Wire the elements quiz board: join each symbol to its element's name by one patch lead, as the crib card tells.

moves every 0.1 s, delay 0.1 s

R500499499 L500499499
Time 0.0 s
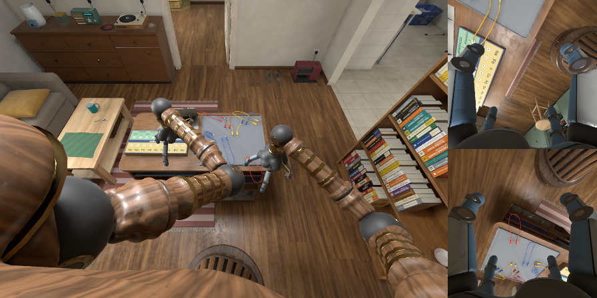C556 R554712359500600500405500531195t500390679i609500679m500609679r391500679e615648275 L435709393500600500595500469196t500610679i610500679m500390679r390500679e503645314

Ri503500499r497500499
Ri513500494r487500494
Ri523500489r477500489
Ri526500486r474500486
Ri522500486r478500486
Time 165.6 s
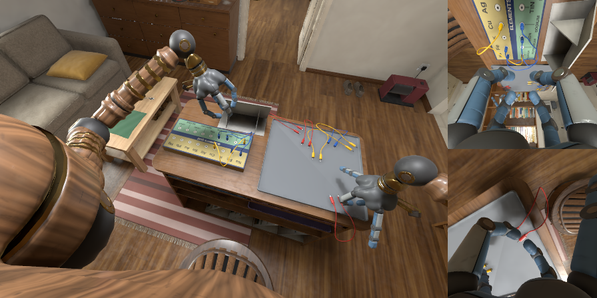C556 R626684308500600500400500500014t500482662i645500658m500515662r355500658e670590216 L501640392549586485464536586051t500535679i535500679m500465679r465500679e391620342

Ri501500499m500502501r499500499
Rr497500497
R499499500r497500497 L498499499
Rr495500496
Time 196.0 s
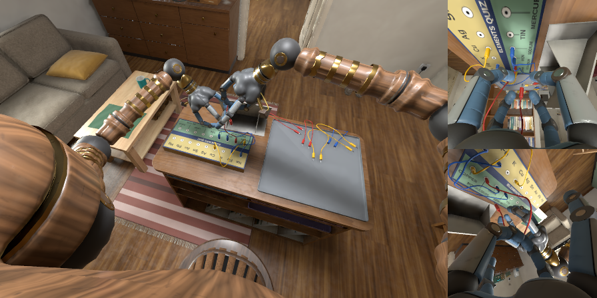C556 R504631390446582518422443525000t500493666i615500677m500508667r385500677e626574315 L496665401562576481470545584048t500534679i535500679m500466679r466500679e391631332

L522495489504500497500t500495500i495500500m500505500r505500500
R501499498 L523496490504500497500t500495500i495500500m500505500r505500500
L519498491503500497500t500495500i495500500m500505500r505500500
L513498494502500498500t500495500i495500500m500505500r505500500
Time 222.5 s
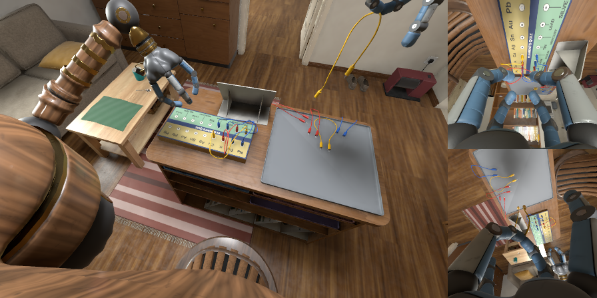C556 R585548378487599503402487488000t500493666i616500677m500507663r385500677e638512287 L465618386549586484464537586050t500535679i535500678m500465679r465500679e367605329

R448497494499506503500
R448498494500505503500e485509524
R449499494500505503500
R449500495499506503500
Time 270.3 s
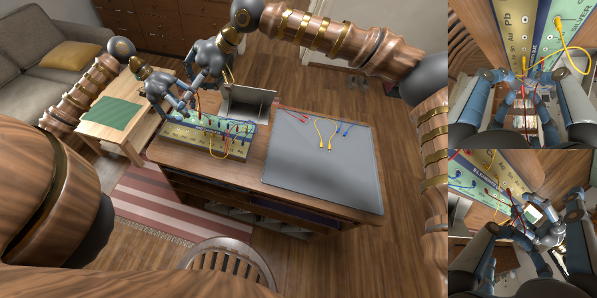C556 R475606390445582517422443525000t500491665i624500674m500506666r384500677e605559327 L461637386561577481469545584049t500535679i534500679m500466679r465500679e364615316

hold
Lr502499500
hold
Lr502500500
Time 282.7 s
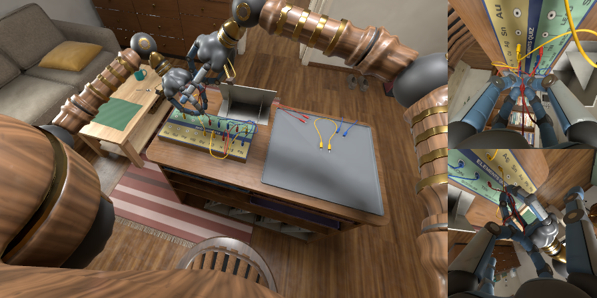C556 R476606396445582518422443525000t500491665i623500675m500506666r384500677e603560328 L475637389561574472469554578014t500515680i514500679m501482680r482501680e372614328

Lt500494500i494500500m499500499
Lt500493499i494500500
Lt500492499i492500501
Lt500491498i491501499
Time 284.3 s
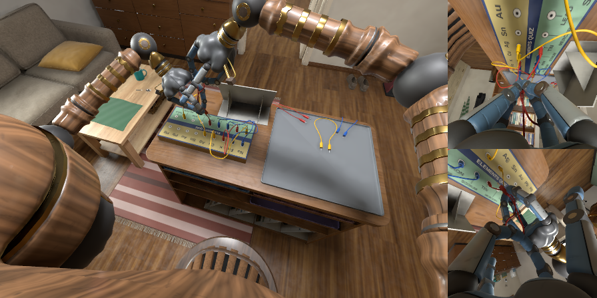C556 R476606396445582518422443525000t500491665i623500675m499506666r384500677e603560328 L475637389561574472469554578004t500506680i506495682m499483679r485505677e372614328

Lt500513500i509504499m501495498r492496500
Lt500523500i525504497m500484499r482496501
Lt500524500i527504497m500483501r480496502
Lt500517499m500485501r484497502
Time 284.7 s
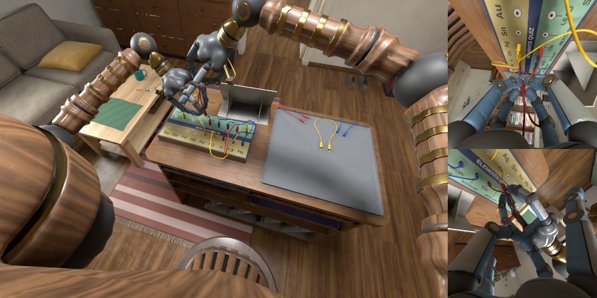C556 R476606396445582518422443525000t500491665i623500675m499506666r384500677e603560328 L475637389561574472469554578036t500527680i523499679m500471678r471501678e372614328

Lm500493501r493499501
Lm500498500r499499500
L500499499
L491499502499500500500
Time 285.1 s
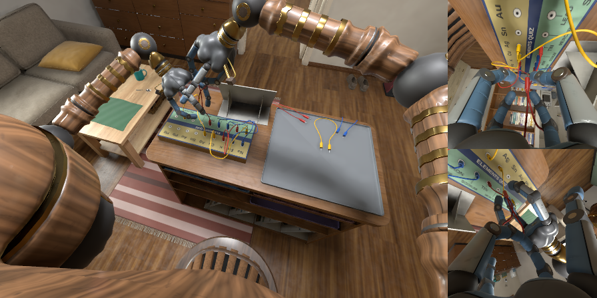C556 R476606396445582518422443525000t500491665i623500675m499506666r384500677e603560328 L475637389561574472469554578050t500534679i534500679m500465679r465500679e372614328

L480498505499500499500e495496497
L475498507e493494496
L476498506
L485498503
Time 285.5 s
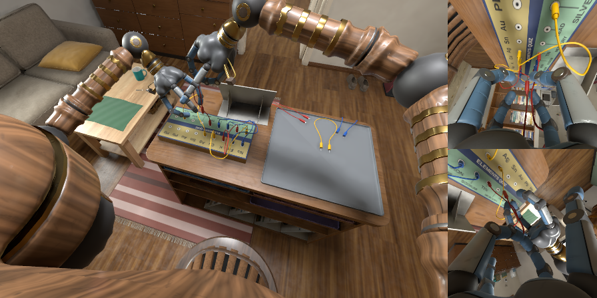C556 R476606396445582518422443525000t500491665i623500675m499506666r384500677e603560328 L465637392562573471470556578050t500535679i534500679m500465679r465500679e369612326

hold
hold
hold
hold
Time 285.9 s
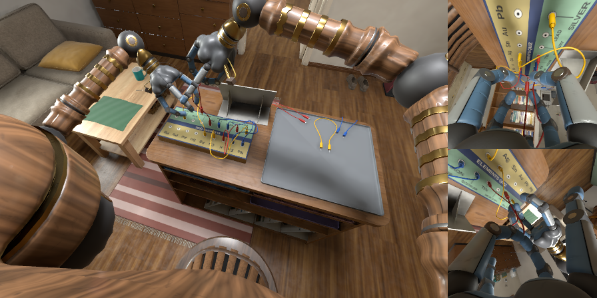C556 R476606396445582518422443525000t500491665i623500675m499506666r384500677e603560328 L464637392561574471470555578050t500535679i534500679m500465679r465500679e369612326

hold
hold
hold
L509501500501500500500t500498500i497500500m500502500r502500500
L517503500502500500500t500495500i494500500m500504500r505500500
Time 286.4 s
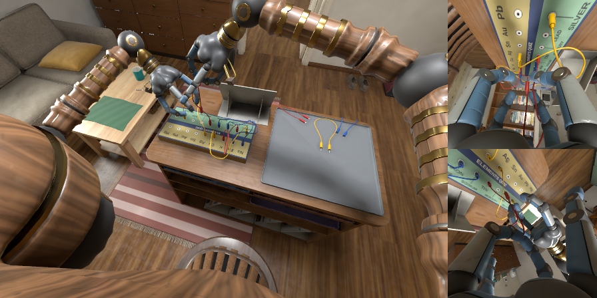C556 R476606396445582518422443525000t500491665i623500675m499506666r384500677e603560328 L464637392561574472470555578050t500535679i534500679m500465679r465500679e370612326

L522503499503500499500m500504500
L522502497504500499500t500495500i494500499m500505500r505500500e507504505
L518500496t500495500i494500499m500505500r505500500
L512499496502499500500t500495500i494500500m500505500r505500500
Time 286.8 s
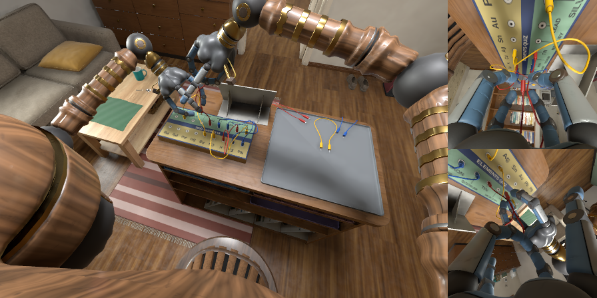C556 R476606396445582518422443525000t500491665i623500675m499506666r384500677e603560328 L473639392562574474471552580040t500529679i528500679m500470679r470500679e372614328

L506499497t500495500m500505500r505500500
Lt500495500i495500500m500505500r505500500
Lt500495500i494500500m500505500r505500500
Lt500495500m500505500r506500500
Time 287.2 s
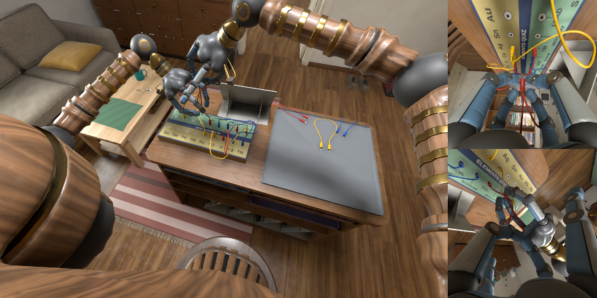C556 R476606396445582518422443525000t500491665i623500675m499506666r384500677e603560328 L476639392562574476470551580027t500522679i522500679m500475679r476500679e372615328

Lt500495500i494500500m500505500r506500500
Lt500495500i494500500m500505500r506500500
Lt500495500i494500500m500505500r506500500
Lt500495500i494500500m500506500r506500500
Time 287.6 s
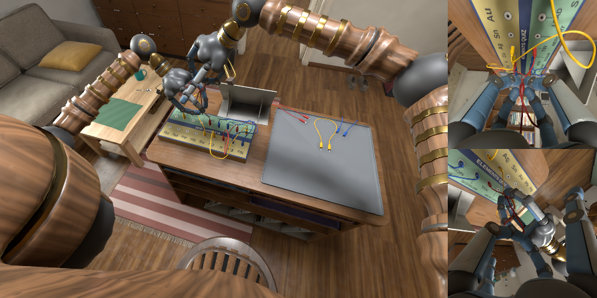C556 R476606396445582518422443525000t500491665i623500675m499506666r384500677e603560328 L476639392562574476470551580016t500516679i516500680m500481679r482500680e372615328

Lt500495500i493500499m500501499r501500499
Lt500494500i498500499
Lt500493499
Lt500496499i497501498m500502500r503500499
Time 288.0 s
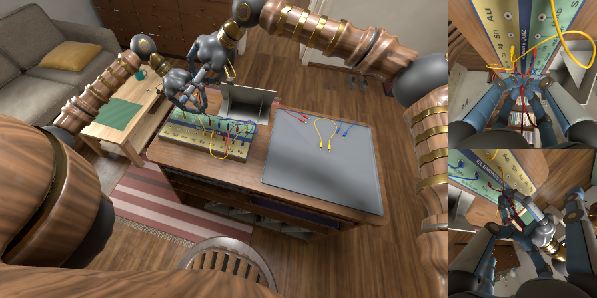C556 R476606396445582518422443525000t500491665i623500675m499506666r384500677e603560328 L476639392562574476470551580011t500512680i514499681m500481679r483500680e372615328

Lt500491494i484502492m500513494r514500493
Lt500484489i473502484m500524486r524500486
Lt500479486i466502478m500531480r531500480
L501499498t500479486
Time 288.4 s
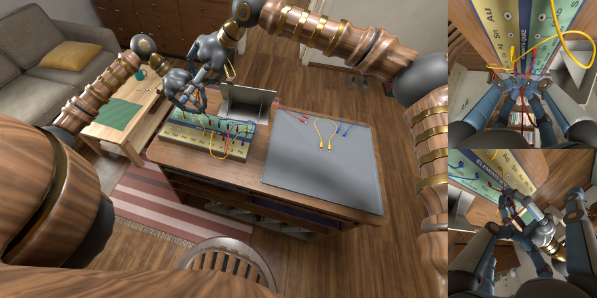C556 R476606396445582518422443525000t500491665i623500675m499506666r384500677e603560328 L476639392562574476470551580007t500510679i511499679m500483679r486501678e372615328

hold
hold
Lt500483488i473501481m500524484r525497483
Lt500499495i492501491m500509492r508497492
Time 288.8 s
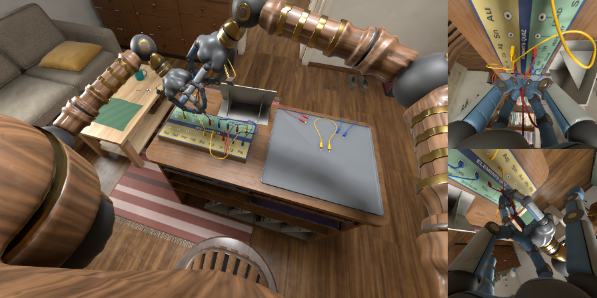C556 R476606396445582518422443525000t500491665i623500675m499506666r384500677e603560328 L476639392562574476470551580006t500509679i510499680m500484678r486503678e372615328

Lt500517500i516501499m500490499r488497499
Lt500526503i523501500m500483501r481497501
Lt500523502i523500501m499481503r479497503
Lt500510500i514500501m500488502r487499502
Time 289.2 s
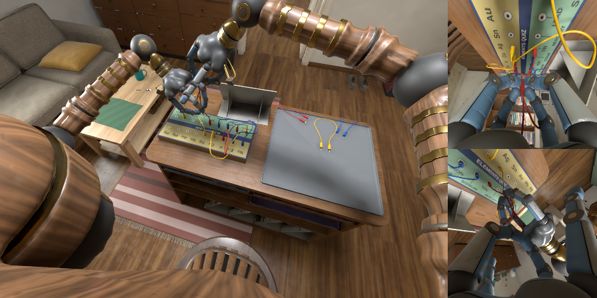C556 R476606396445582518422443525000t500491665i623500675m499506666r384500677e603560328 L476639392562574476470551580036t500529680i525500678m500474677r474500677e372615328

Lt500500499i504500501m500496501r496500501
hold
Lm500501500r501500500
Li499500500
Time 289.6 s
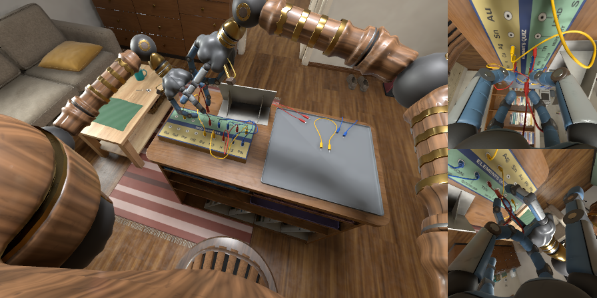C556 R476606396445582518422443525000t500491665i623500675m499506666r384500677e603560328 L476639392562574476470551580047t500533679i533500679m500467679r466500679e372615328

R500499498
R499499497 L499499498
R497500496 L497500497
R496500496 L495500496
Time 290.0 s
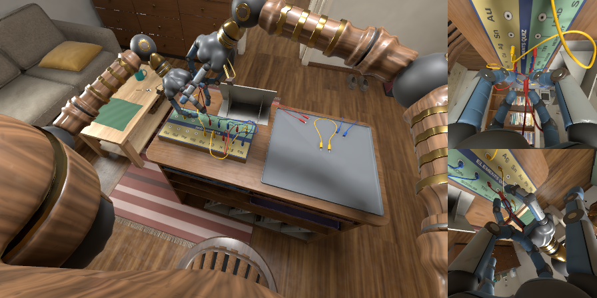C556 R476606396445582518422443525000t500491665i623500675m499506666r384500677e602560328 L475639392562574476470551580047t500533679i533500679m500467679r467500679e372615327

R494500495 L494500495
R493501494 L493501494
R492501493e494497502 L491501493
R491501493e492498503 L490501493
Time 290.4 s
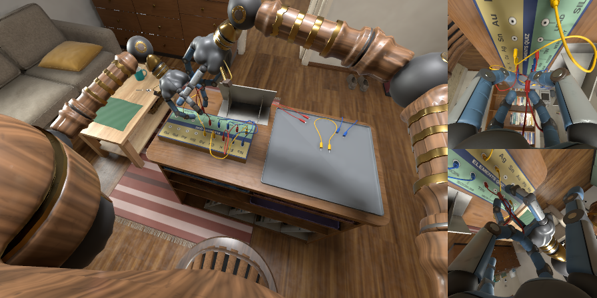C556 R473607394445582518422443525000t500491665i623500675m499506666r384500677e601559329 L472640390562574476470551580046t500533679i533500679m500467679r467500679e370616324

R490500493 L491500494
R491500492 L490501494
R492501492 L490501493
R492501493 L491501493
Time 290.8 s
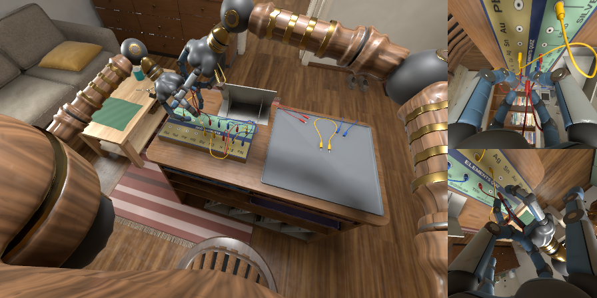C556 R468607392445582518422443525000t500491665i623500675m499506666r384500677e598559330 L467640388562574476470551580046t500533679i533500679m500467679r467500679e368617320

R492501494 L492500494e496498496
R493501495 L493500495
R495500495 L495500496
R497500496 L497500497
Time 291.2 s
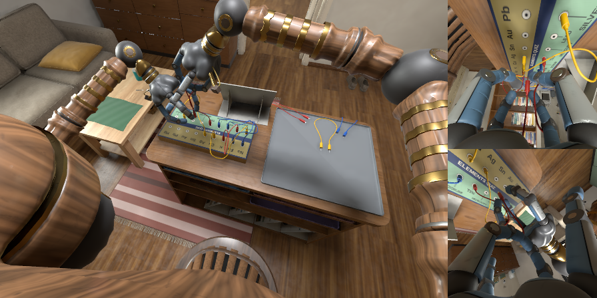C556 R465608390445582518422443525000t500491665i623500675m499506666r384500677e596560330 L464641386562574476470551580046t500533679i533500679m500467679r467500679e366618317

L498499498
hold
hold
hold
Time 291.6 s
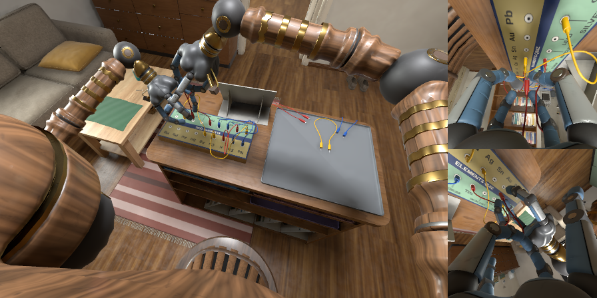C556 R464609389445582518422443525000t500491665i623500675m499506666r384500677e596560330 L463641385562574476470551580046t500533679i533500679m500467679r467500679e366618317

Lr501500500
hold
hold
hold
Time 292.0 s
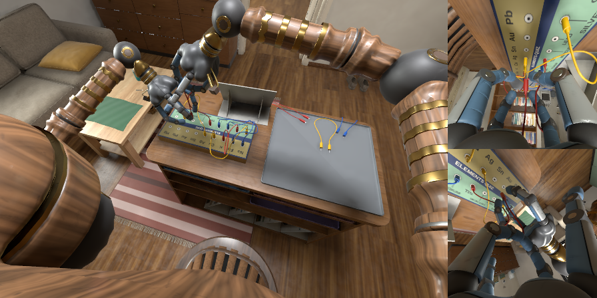C556 R464609389445582518422443525000t500491665i623500675m499506666r384500677e596560330 L463641385562574476470551580046t500533679i533500679m500467679r467500679e366618317

hold
hold
hold
hold
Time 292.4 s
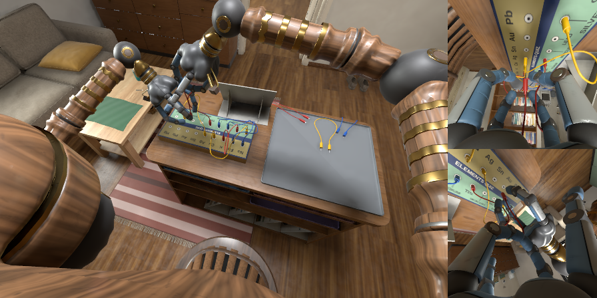C556 R464609389445582518422443525000t500491665i623500675m499506666r384500677e596560330 L463641385562574476470551580046t500533679i533500679m500467679r468500679e366618317

R501499498499501500500 L498499499t500502500i502500500m500498500r498500500
R501499498498503501500 L494499500r497500500
R500499498497505501500 L489499502r497500500
R501499498495507502500 L486499502
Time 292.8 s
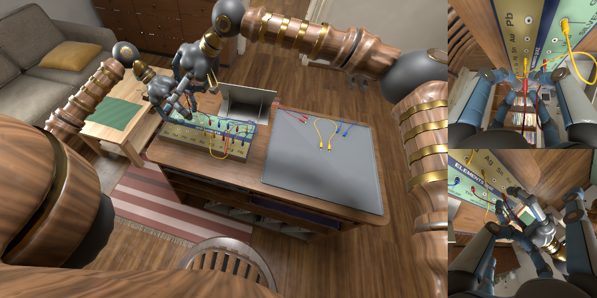C556 R464609389445582518423443529000t500491665i623500675m499506666r384500677e596560330 L461641386562574476470551580050t500535679i534500679m500466679r466500679e365617316

R501499497493510502500e499497500 L485498501
R501499497492512502500 L485498501r499500500e495495498
R501498497492512503500 L485498500
R501498497492513503500 L487498498
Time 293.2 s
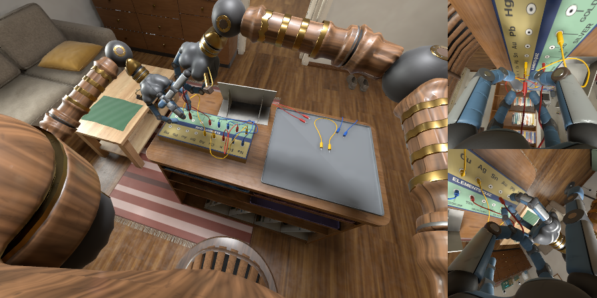C556 R464608388446582517431445547000t500491665i623500675m499506666r384500677e597558330 L454641387562574476470551580050t500535679i535500679m500465679r464500679e363616314

R501499497492513503500 L492498498r501500500
R501499497492513503500 L495498498
R501499497491512503500 L497499498
R501498497492511503500 Lr503500499
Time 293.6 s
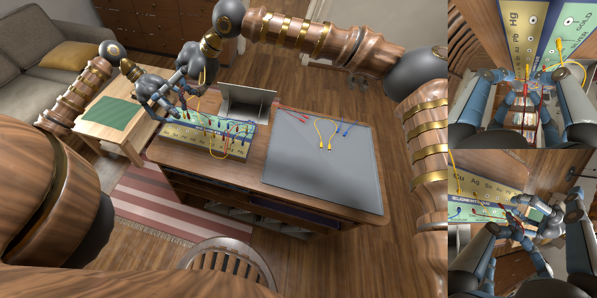C556 R465608388445582518445449566000t500491665i623500675m499506666r384500677e597558330 L450641386562574476470551580050t500535679i535500679m500465679r462500680e362616313

R501498497493510502500e499496500 Lr504500499
R501499497494509501500
R501499498496506501500 Lr504500499
R501499498498503501500 Lr504500499
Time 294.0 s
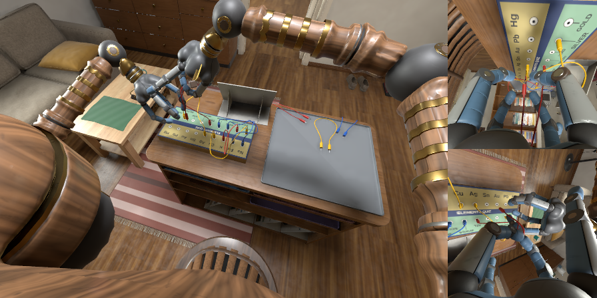C556 R465609387446582517458456579000t500491665i623500675m499506666r384500677e597557330 L450641386562575476470551580050t500535679i535500679m500465679r463500679e362616313

Lr504500498
R501498498500501500500 Lr504501498
Lr504501498
hold
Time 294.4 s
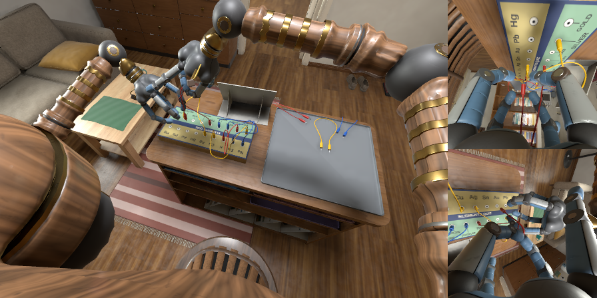C556 R465608387446582517460456580000t500491665i623500675m499506666r384500677e597557330 L450641386562575476470551580050t500535679i535500679m500465679r465499679e362616313

hold
hold
Lr503502500
Lr494501500
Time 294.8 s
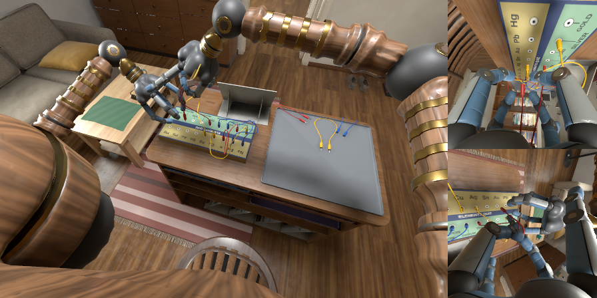C556 R465608387446582517460456580000t500491665i623500675m499506666r384500677e597557330 L450641386562575476470551580050t500535679i535500679m500465679r465499678e362616313

Lr491501502
Lr488500503
Lr488500503
Lr488500503
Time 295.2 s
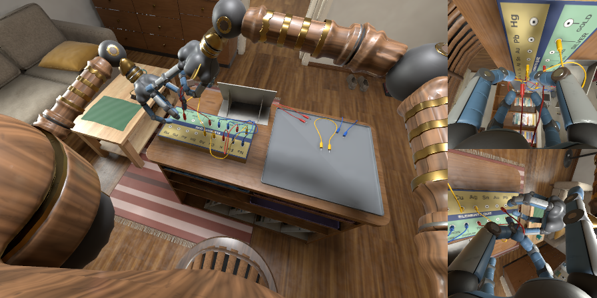C556 R465608387446582517460456580000t500491665i623500675m499506666r384500677e597557330 L450641386562575476470551580050t500535679i535500679m500465679r454500681e362616313

Lr488500502
Lr488500502
Lr487500501
Lr487500501
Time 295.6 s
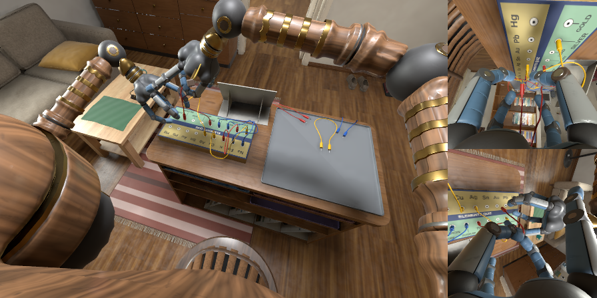C556 R465608387446582517460456580000t500491665i623500675m499506666r384500677e597557330 L450641386562574476470551580050t500535679i535500679m500465679r440500684e362616313

Lr487500500
Lr487500500
Lr487500500
Lr487500499
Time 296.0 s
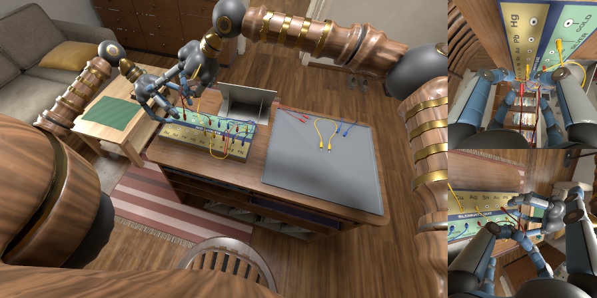C556 R465608387446582517460456580000t500491665i623500675m499506666r384500677e597557330 L450641386562574476470551580050t500535679i535500679m500465679r424500685e362616313

L500499499r487500499
L499499500r487500498
L497498500r487500498
R500500499 L494498500501500500500r487500497
